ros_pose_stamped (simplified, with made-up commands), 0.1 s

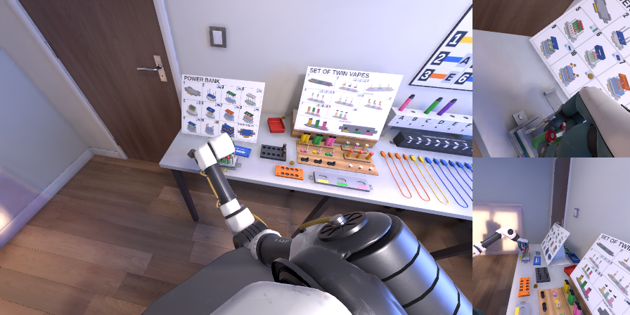R 563 -248 60, 10 -7 -99, 97 -23 11, 3, tips 16 33 124, 17 59 126, 7 45 63, -10 43 56, -22 42 51. Base. Head -32 47. Camera 76 -45 646, 55 -36 -75, -53 -85 2
pose: {position: {x: 0.5628, y: -0.2485, z: 0.0602}, orientation: {x: 0.783, y: 0.619, z: 0.018, w: 0.058}}
gripper: {position: 0.0035}
thumb: {thumb_x: 0.0160, thumb_y: 0.0332, thumb_z: 0.1242}
index: {index_x: 0.0166, index_y: 0.0586, index_z: 0.1261}
middle: {middle_x: 0.0065, middle_y: 0.0447, middle_z: 0.0625}
ring: {ring_x: -0.0100, ring_y: 0.0430, ring_z: 0.0559}
little: {little_x: -0.0218, little_y: 0.0419, little_z: 0.0505}
base: {forward: 0.0000, left: 0.0000, turn_left: 0.000}
head: {pan: -0.560, tilt: 0.820}

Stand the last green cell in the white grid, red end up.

pose: {position: {x: 0.5629, y: -0.2484, z: 0.0595}, orientation: {x: 0.783, y: 0.619, z: 0.018, w: 0.057}}
gripper: {position: 0.0001}
thumb: {thumb_x: 0.0165, thumb_y: 0.0392, thumb_z: 0.1227}
index: {index_x: 0.0171, index_y: 0.0526, index_z: 0.1241}
middle: {middle_x: 0.0064, middle_y: 0.0450, middle_z: 0.0634}
ring: {ring_x: -0.0101, ring_y: 0.0432, ring_z: 0.0558}
little: {little_x: -0.0215, little_y: 0.0419, little_z: 0.0505}
base: {forward: -0.0001, left: 0.0000, turn_left: 0.000}
head: {pan: -0.559, tilt: 0.821}
